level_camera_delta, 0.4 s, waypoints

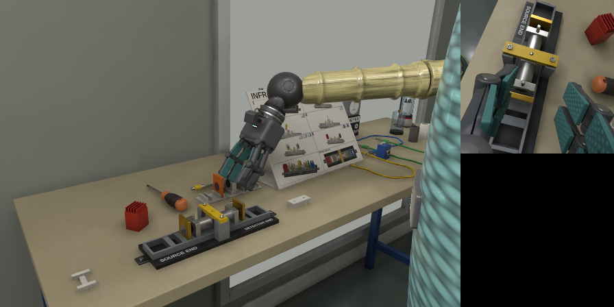R 18 316 781, -49 80 -36, -58 1 82, 54. Camera 433, 0 32 95, 100 0 0

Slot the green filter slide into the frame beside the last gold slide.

R518498630530500459500
